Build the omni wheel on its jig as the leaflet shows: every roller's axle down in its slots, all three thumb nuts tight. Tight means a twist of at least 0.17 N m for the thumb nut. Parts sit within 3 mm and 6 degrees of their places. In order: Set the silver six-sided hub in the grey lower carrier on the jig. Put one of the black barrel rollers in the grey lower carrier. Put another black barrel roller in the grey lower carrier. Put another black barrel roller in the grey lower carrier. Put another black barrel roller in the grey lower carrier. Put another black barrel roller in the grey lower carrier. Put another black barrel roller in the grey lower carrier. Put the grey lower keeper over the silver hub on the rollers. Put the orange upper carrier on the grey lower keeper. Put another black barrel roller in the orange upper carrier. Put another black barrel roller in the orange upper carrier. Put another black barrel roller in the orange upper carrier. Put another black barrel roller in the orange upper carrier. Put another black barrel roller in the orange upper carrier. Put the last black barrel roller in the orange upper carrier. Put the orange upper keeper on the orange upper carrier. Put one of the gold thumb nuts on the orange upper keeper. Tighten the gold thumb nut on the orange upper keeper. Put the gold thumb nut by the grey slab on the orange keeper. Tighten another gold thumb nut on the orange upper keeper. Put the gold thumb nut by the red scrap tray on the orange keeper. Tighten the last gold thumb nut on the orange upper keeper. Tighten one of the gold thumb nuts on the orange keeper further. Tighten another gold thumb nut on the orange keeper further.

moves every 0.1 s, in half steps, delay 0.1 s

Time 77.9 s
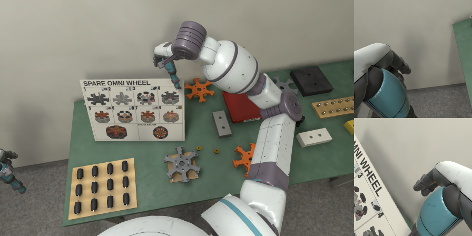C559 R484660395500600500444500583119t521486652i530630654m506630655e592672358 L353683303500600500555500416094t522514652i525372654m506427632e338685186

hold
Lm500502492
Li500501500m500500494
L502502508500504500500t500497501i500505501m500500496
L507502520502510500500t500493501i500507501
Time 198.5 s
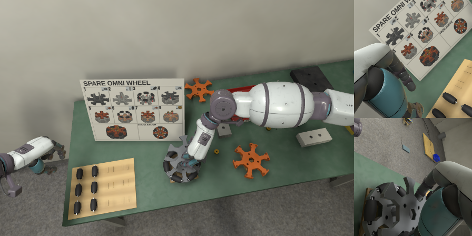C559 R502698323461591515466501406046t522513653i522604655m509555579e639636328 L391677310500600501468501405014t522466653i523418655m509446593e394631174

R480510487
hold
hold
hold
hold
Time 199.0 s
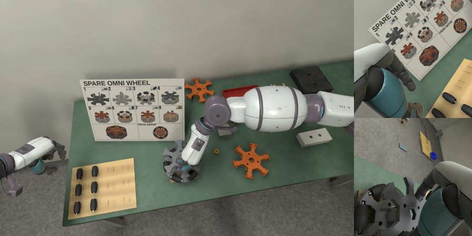C559 R500700321460590515464499407046t522513653i522604655m509555579e637637329 L391677310500600501468501405014t522466653i523418655m509446593e394631174

R500504500500498500500
R500510500
R500512500500498500500
R500510500500498500500
R498510499
R498512499
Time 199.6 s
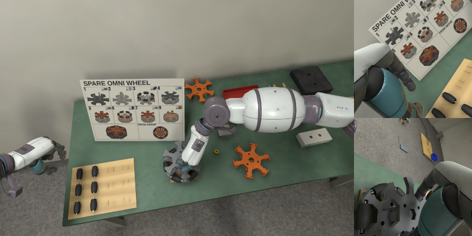C559 R500702321460590514466499406046t522513653i522604655m509555579e637638329 L391677310500600501468501405014t522466653i523418655m509446593e394631174

R500512500
R502510501
R502510501
R500512500
R500512500
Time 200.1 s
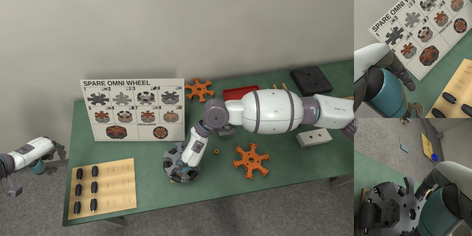C559 R500705321460590514466499406046t522513653i522604655m509555579e637640329 L391677310500600501468501405014t522466653i523418655m509446593e394631174

R500510500
R500510500
R500512500e494498501
R500512500
R500510500t502516498i501484499m500501499
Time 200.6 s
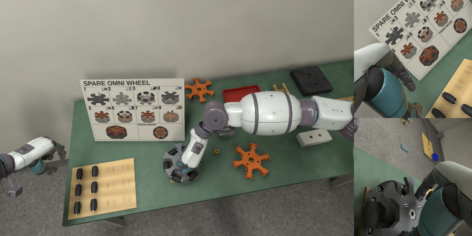C559 R499708321460590514466499406046t522513653i522604655m509555579e636641329 L391677310500600501468501405014t522466653i523418655m509446593e394631174

R500510500
R500512500
R500512500
R500508500
R500504500
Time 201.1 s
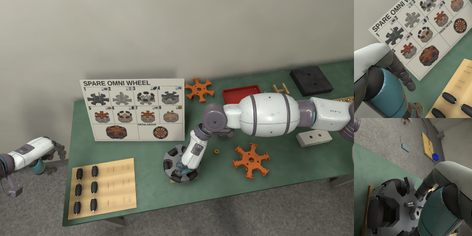C559 R499711321460590514466499406046t523513653i521604655m509556579e636643329 L391677310500600501468501405014t522466653i523418655m509446593e394631174

hold
hold
hold
R502500501502498501500
R502502501503496499500
R502506501503496499500
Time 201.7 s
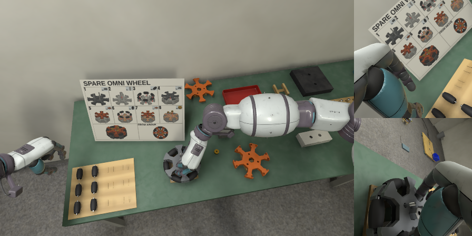C559 R499712321459590514467500406046t523514653i521604655m509556579e636643329 L391677310500600501468501405014t522466653i523418655m509446593e394631174

R500508500
R500508500t499516499
R502506501
R502504501
hold
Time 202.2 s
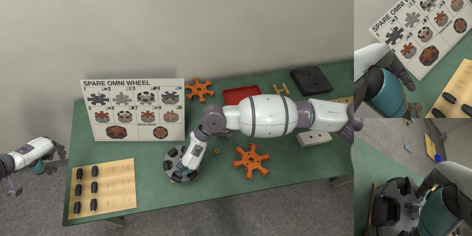C559 R500713321459590514468501405046t522514653i521604654m509556579e636644329 L391677310500600501468501405014t522466653i523418655m509446593e394631174

R500502500
hold
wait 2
R500502500500498500500
R502504501500496500500
R502504501500496500500
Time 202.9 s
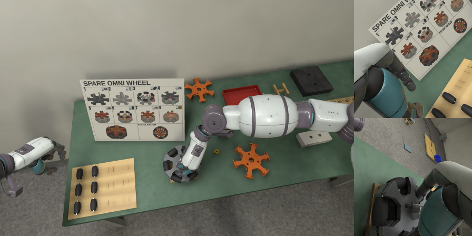C559 R500714321459590514469501405046t522514653i521604654m509556579e636645329 L391677310500600501468501405014t522466653i523418655m509446593e394631174

hold
R500504500500500500500
R500504500500506500500
hold
hold
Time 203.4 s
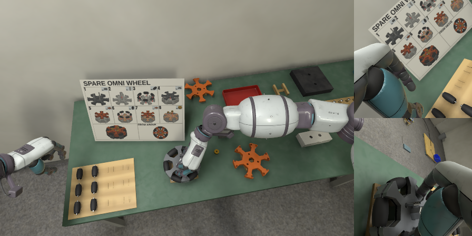C559 R500714321459590514467500406046t521514653i521604654m509556579e636645329 L391677310500600501468501405014t522466653i523418655m509446593e394631174

hold
R500504500501498498500
R500504500501496498500
hold
hold
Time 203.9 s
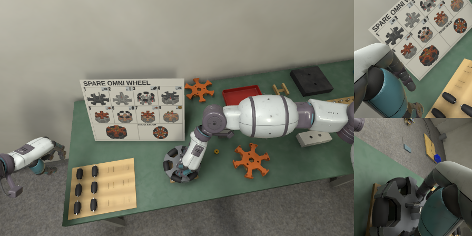C559 R500714321459590514468500405046t522514653i520604654m509556579e636645329 L391677310500600501468501405014t522466653i523418655m509446593e394631174

hold
R500502500
R500500500500500500500
R500498500t499516499
R500498500502502501500
hold
R500500500
R500502500
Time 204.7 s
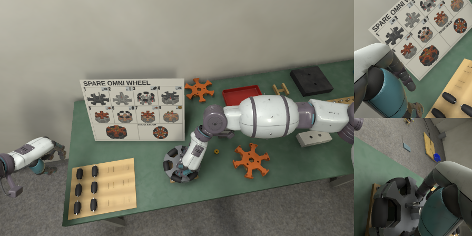C559 R500713321459590515467501406046t521514653i521604654m509556579e637645329 L391677310500600501468501405014t522466653i523418655m509446593e394631174

R499504502
R499504502
R500506500
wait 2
R499504502
R499500502
R500500500502500501500
R500498500502502504500
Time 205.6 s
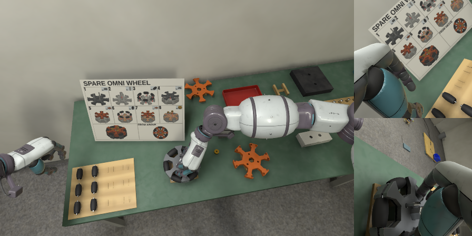C559 R500713321459590515467500406046t521514653i521604654m509556579e637645329 L391677310500600501468501405014t522466653i523418655m509446593e394631174

R500498500502502504500
R500500500502502504500
R500502500502502504500
R500502500502502504500
R500500500501502503500
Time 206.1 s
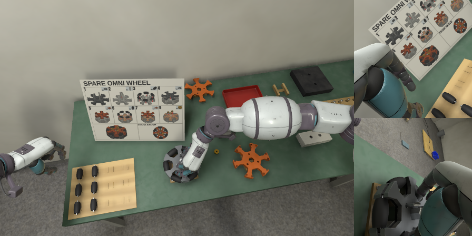C559 R500713321456588517465501406046t521514653i521604654m509556579e639646328 L391677310500600501468501405014t522466653i523418655m509446593e394631174

R500500500501502503500
hold
R500502500500502500500
hold
hold
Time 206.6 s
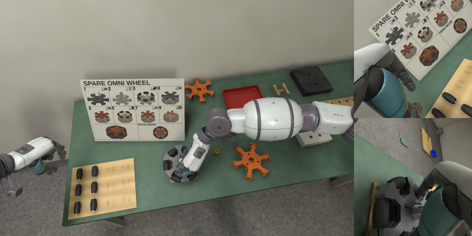C559 R500714321455588518464501407046t520514653i521604655m509556579e640646328 L391677310500600501468501405014t522466653i523418655m509446593e394631174

hold
R500500500498500499500t502516498
hold
R499502502497500498500
R499502502498500496500
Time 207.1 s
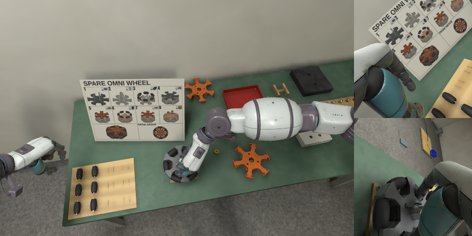C559 R500714321456588517464500407046t521514653i521604655m509556579e639647328 L391677310500600501468501405014t522466653i523418655m509446593e394631174

R499502502498500496500
R500502500
R502504501
hold
hold
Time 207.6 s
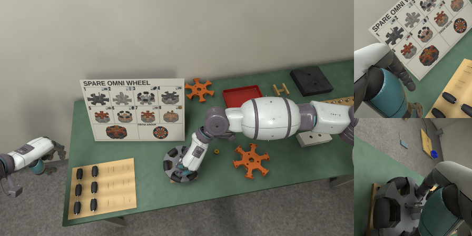C559 R500714321458589516464500407046t521514653i521605654m509556579e638646328 L391677310500600501468501405014t522466653i523418655m509446593e394631174

R500502500t501511500i501487500
R500500500t500504500i500496500
Rt500499500i500501500e497494501
R500498500
hold
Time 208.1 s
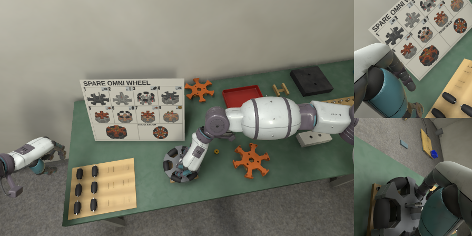C559 R500714321458589516464500407047t520514653i521606654m509556579e638646328 L391677310500600501468501405014t522466653i523418655m509446593e394631174

R500498500t500499500i500501500
R500496500t501496500i500503500
R500494500t501495500i500504500
hold
Rt500496500i500503500
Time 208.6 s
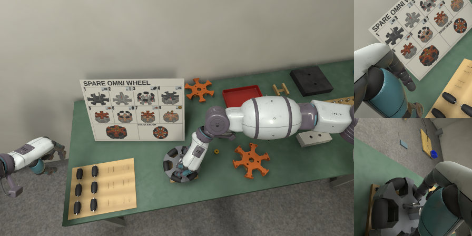C559 R500713321458589516464500407051t520511653i521609655m509556579e638645328 L391677310500600501468501405014t522466653i523418655m509446593e394631174

Rt500496500i500503500
hold
Rt501496500
hold
Rt501495500
R499498502i500504499
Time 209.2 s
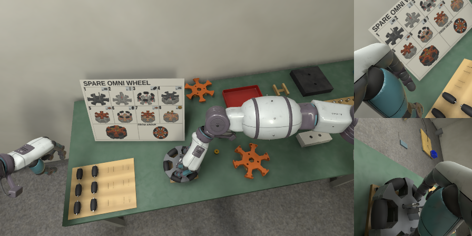C559 R500713321458589516464500407052t520510653i521609655m509556579e638645328 L391677310500600501468501405014t522466653i523418655m509446593e394631174

R502476501
R506450501497500498500t501493499i500505499m500499502e506472499
R528424503494506494500t501495500m500499507e525456494
R555416506490512489500t500499501i500499501m500500507e551450487
R592438507485516486500t500501501i500497501m500500508e573460477
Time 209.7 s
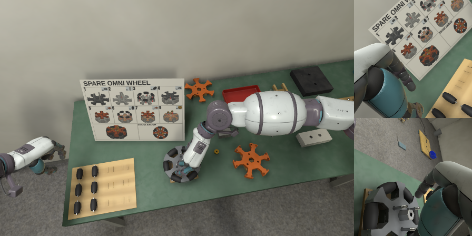C559 R502703321460590515462499407060t521504652i521614654m509555582e641640328 L391677310500600501468501405014t522466653i523418655m509446593e394631174

R617468509483520482500t500502500m500500507e593476468
R631492513484522481500m500499506e602486460
R634500512484522481500e604492454
R632500511484522481500e596492451
R632504511485520479500e594496447
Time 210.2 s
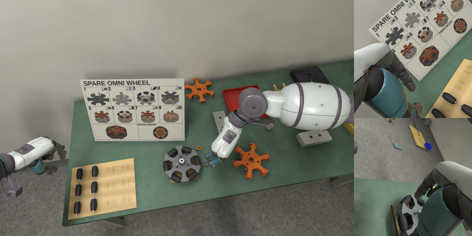C559 R533695324475597509445494417057t521505653i521611655m509554592e665633319 L391677310500600501468501405014t522466653i523418655m509446593e394631174

R632508511488520478500e585502447
R626516512489522479500e576500446
R605548509489520479500e560512457
R576570507492516483500e540516470
R545574504494510487500
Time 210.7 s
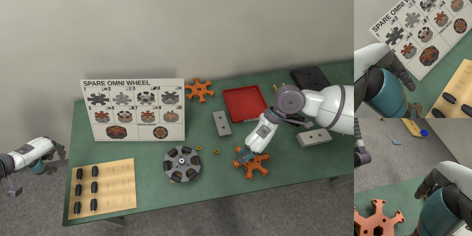C559 R566699326493600501429496429057t521505653i521611655m509554593e687634305 L391677310500600501468501405014t522466653i523418655m509446593e394631174

R518552504498506492500
R506530501
hold
hold
hold
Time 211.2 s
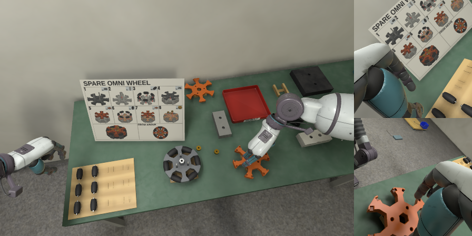C559 R572711327499600499426499433057t521505653i521611655m509554593e689637303 L391677310500600501468501405014t522466653i523418655m509446593e394632174

R499520497500498500500
R499538494500496500500
R500544496501496498500
R500534500e495506504
R498520499e499500502
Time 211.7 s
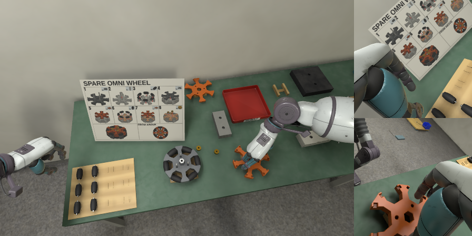C559 R572717326500600499427499432057t521505653i521611655m509554593e689640304 L391677310500600501468501405014t522466653i523418655m509446593e394632174

Re500500500
R501502498
Rt500503500i500499500
Rt500506500i500495500
Rt500506500
